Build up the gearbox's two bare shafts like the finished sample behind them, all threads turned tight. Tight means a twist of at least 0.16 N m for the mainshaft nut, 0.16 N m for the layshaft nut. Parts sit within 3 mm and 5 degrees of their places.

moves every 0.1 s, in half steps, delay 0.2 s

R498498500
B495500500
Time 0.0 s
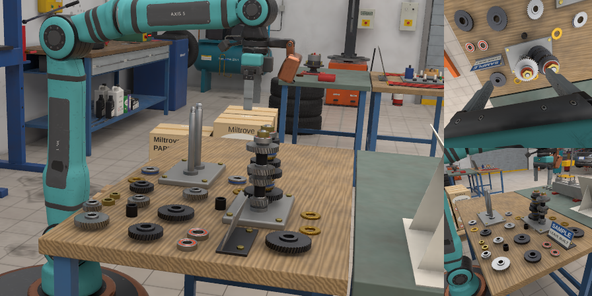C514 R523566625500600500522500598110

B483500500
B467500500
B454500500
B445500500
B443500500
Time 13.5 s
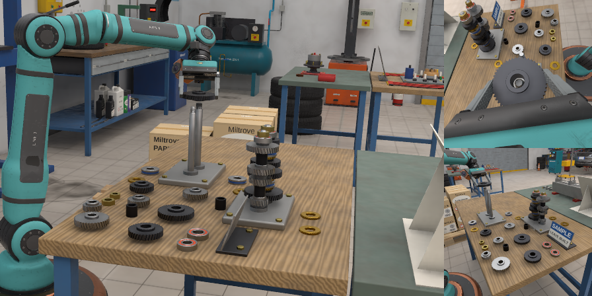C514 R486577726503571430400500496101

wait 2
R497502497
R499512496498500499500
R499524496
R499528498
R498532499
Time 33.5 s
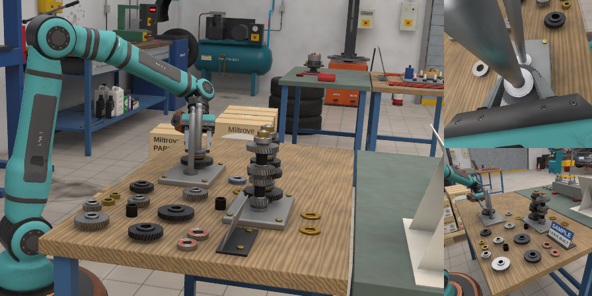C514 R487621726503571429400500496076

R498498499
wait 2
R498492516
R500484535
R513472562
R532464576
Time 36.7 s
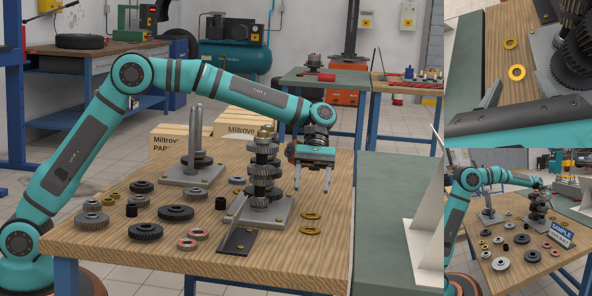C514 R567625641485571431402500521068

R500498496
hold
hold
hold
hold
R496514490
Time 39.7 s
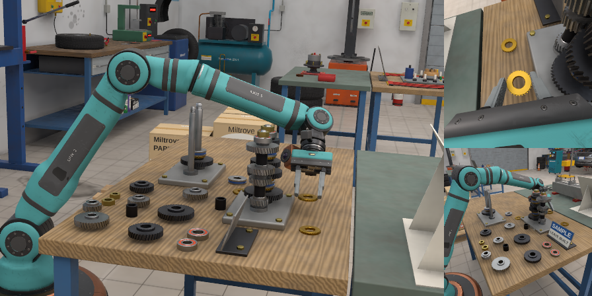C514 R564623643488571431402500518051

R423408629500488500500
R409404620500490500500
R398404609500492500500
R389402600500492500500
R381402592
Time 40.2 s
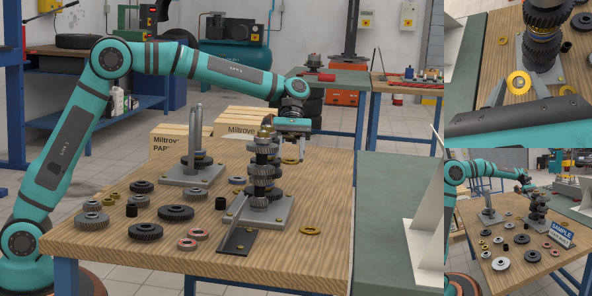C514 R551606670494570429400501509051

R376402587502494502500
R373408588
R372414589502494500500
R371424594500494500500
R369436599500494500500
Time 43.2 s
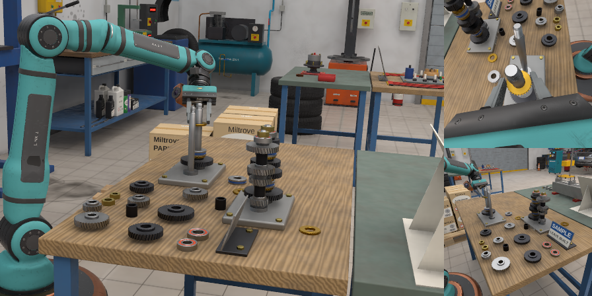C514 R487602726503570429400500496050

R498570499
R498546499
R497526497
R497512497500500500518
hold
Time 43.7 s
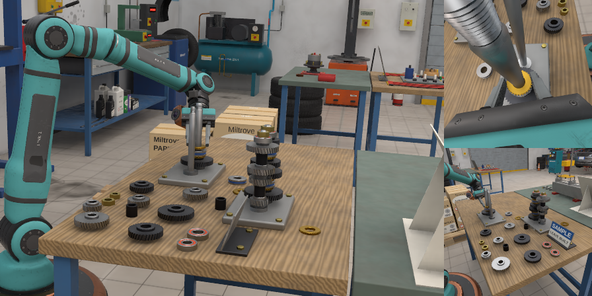C514 R487617726503571429400500496050

R498500499
hold
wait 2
R495496517
R488496534
R465492550
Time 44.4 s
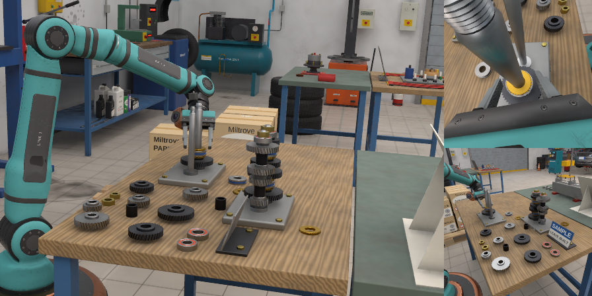C514 R487618726503570429400500496068

R439486553500498500500
R402478530500496500500
R376472497502494499500
R370474446502494501500
R382478407
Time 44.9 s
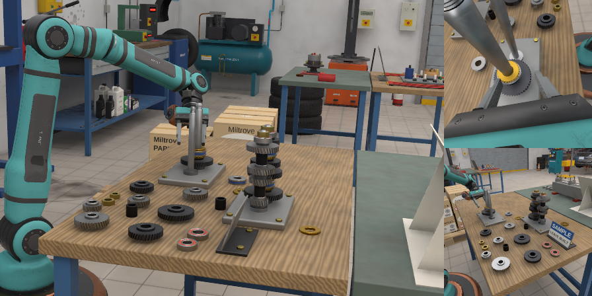C514 R479616734503570429400500495068

R412488370500498500500
R441496349500498500500
R467504335
R485508328
R503514325
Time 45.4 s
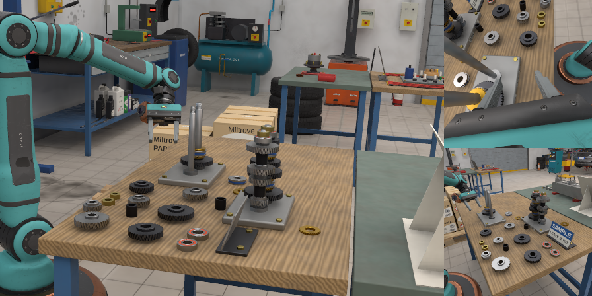C514 R458613713506571430400500492068

R513516327500500500539
R524518326500498500500
R531520329
R540522330498496499500
R546522332
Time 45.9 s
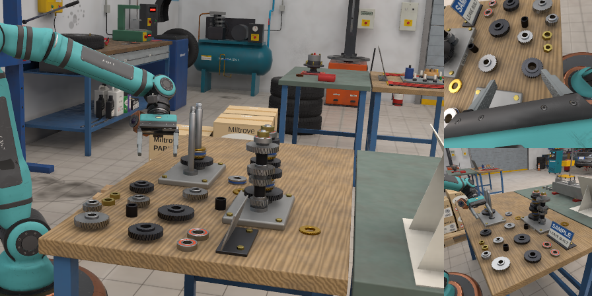C514 R459616683506571430400500491104

R550524333498496499500
R553524334
R554524339498496499500
R553524347
R546518374
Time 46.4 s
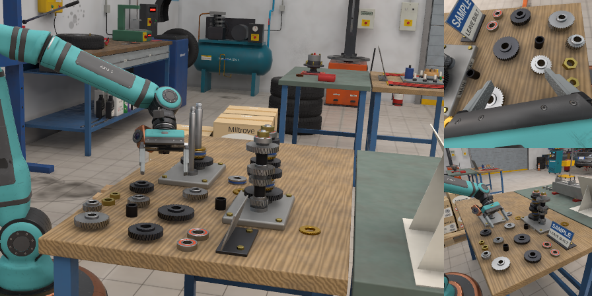C514 R469621647507571430401500489107

R535514406498498499500
R521508444
hold
hold
R501498496
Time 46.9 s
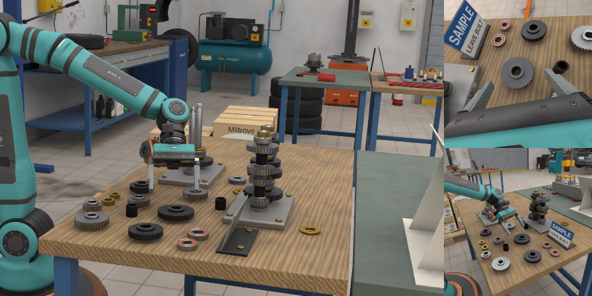C514 R476625627508571430401500488107

hold
hold
hold
R502514490
R503530480
R504546467
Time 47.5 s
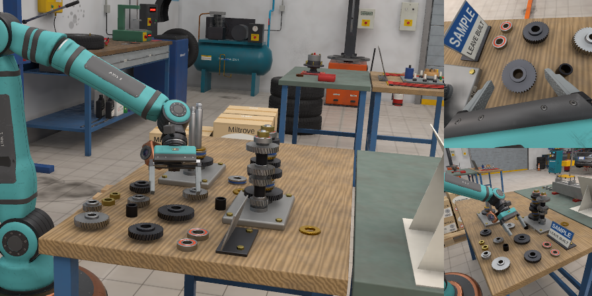C514 R477625626509571430401500488107

R504554463
R502550467
R501540475
R501524487
hold
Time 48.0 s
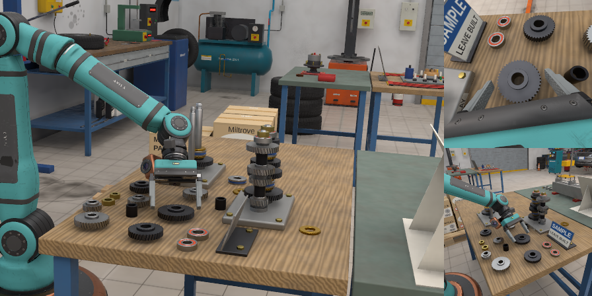C514 R478635619509571430401500488107

R499504497
hold
R498500499500500500471
hold
hold
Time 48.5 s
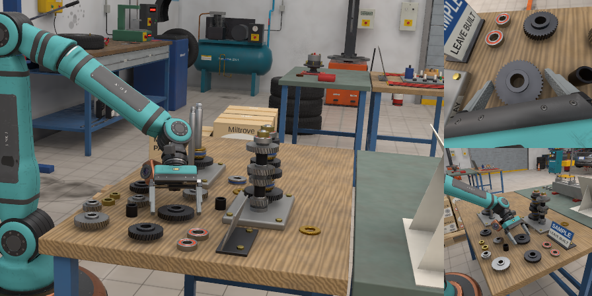C514 R478637618509571430401500488097

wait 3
R499484504
R499464513
R502432533503498499500
R504402557
R506382586503496499500
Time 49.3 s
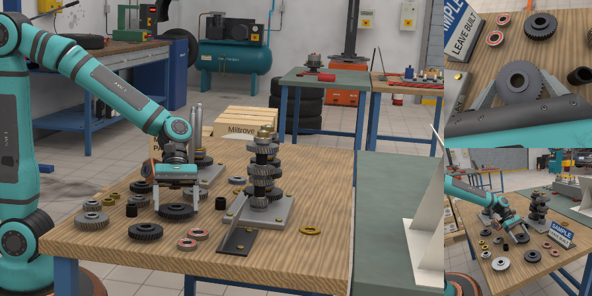C514 R478633620508571430401500488090

R507378604504496500500
R509380618506496500500
R510384625506496500500
R510390628506496500500
R510392630506494501500
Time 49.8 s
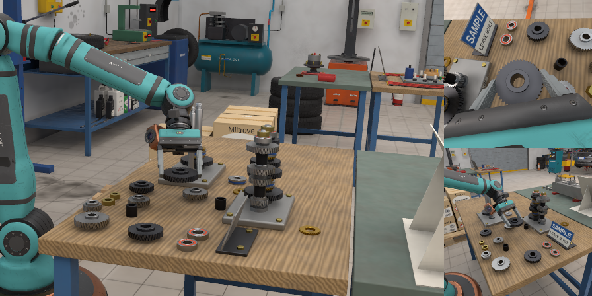C514 R480612639510574433401500485090

R510396633508494501500
R513396635511496500500
R515398635514496502500
R517400636518496504500
R522402637522496504500
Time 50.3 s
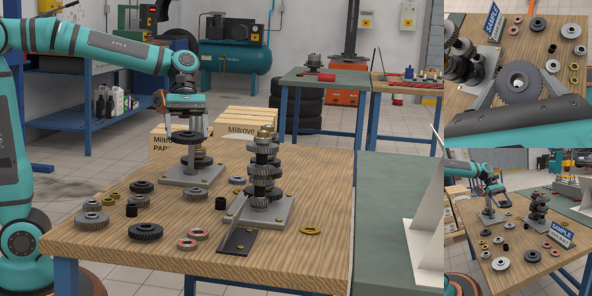C514 R482592665511578438402500483090

R526406640527496504500
R527414644527496505500
R525426650523496503500
R518448653506498501500
R509470655488498497500
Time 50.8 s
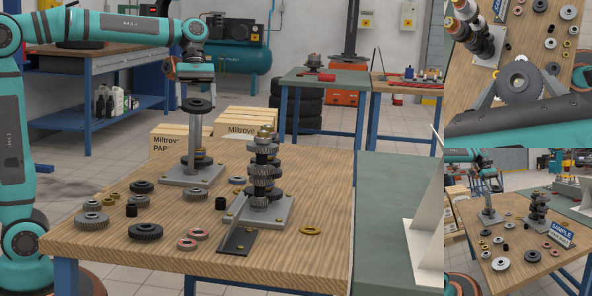C514 R487577689510586451402500480090

R500496648469498493500
R490512636459498491500
R487518608459498490500
R487516577466500491500
R491508543479500493500
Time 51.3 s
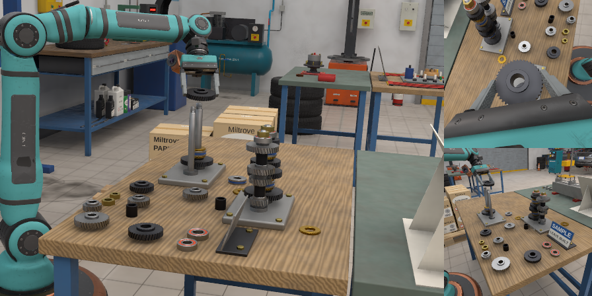C514 R488575720513577438402500479090

hold
R496496507
hold
hold
hold
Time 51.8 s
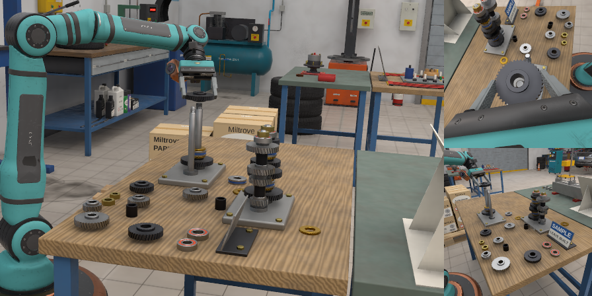C514 R487577726515571431402500479090

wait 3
R496494498
hold
hold
R496504498
R496516498
R498528499
R498532499
R498538499
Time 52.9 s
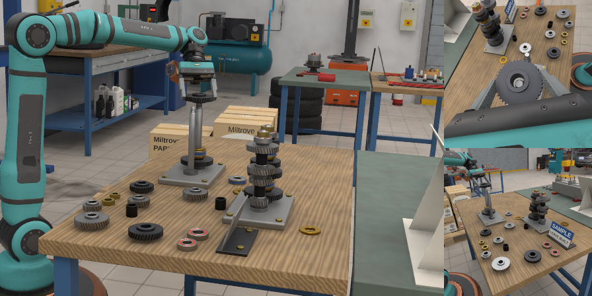C514 R487579725515571431402500479090

R496544498
R496562498
R497584501
R497604501
R498614499
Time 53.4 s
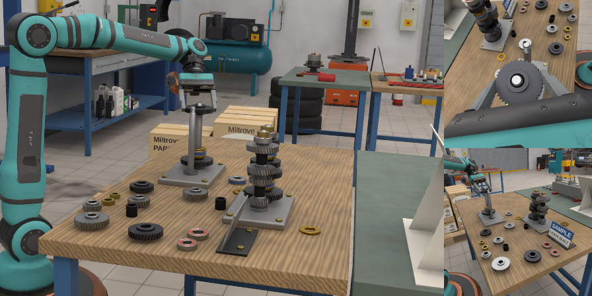C514 R487591725515571431402500479090

R496606498
R496590498
R496562500
R496540500
R496520500
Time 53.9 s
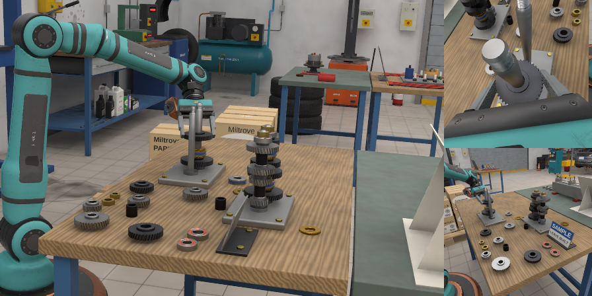C514 R487611725515571431402500479090

R498512499500500500518
hold
hold
hold
hold
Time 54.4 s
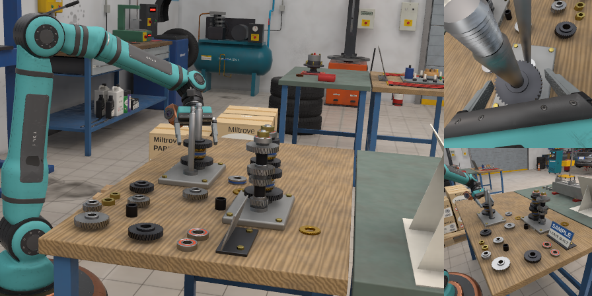C514 R487615725515571431402500479108

hold
R494490508
R492478516
R489446508500496500500
R492410489
R493378461500494500500
R496362433500492500500
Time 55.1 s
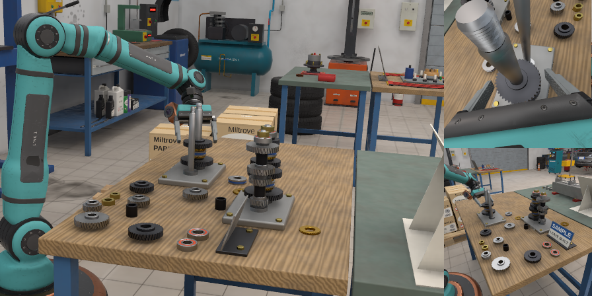C514 R487611727516571431402500478108

R493370404
R486388377498494499500
R476422355498494499500
R470454339
R463488333498496499500
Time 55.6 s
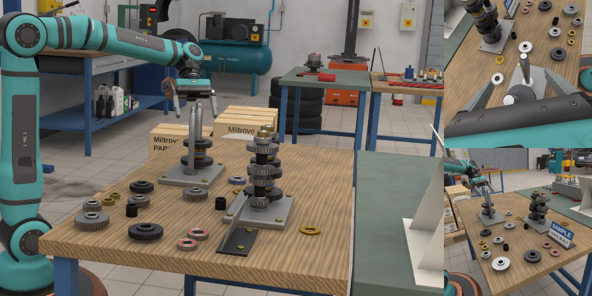C514 R485587711518571432404500474108

R460510332
R457528331
R455540335500498500500
R455550336
R456558339
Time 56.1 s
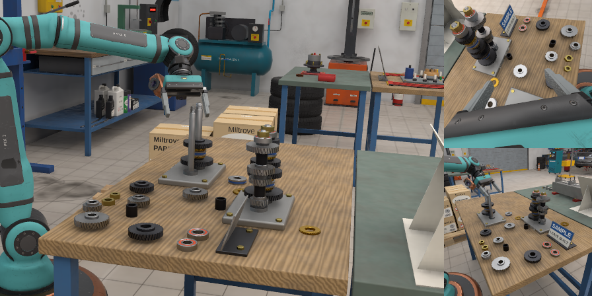C514 R479586679520571432404500472108

R455562341
R457566342498500499488
R458566342
R459568343
R462570342
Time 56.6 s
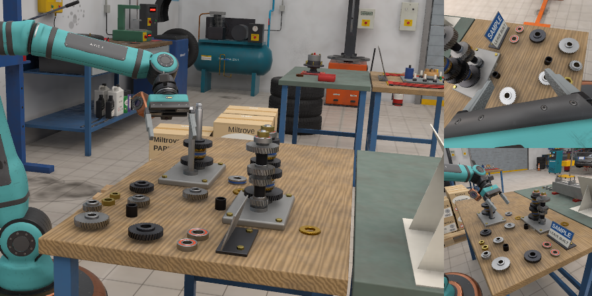C514 R471597647521571433404500471096

R464572343500500500500
R467574342
R469574343
R473576348
R477574357
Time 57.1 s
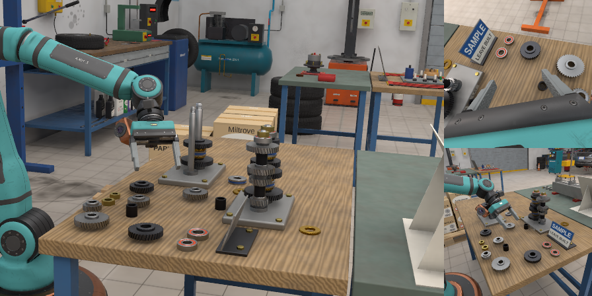C514 R464611616521571433405500470096

R483562382
R488548413
R493528449
R497514475
hold
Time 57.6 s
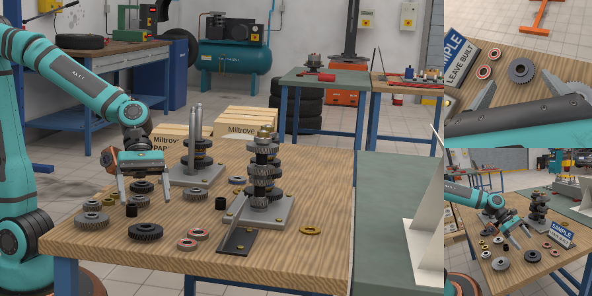C514 R461623592521571433405500470096

hold
hold
hold
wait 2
R498500503
hold
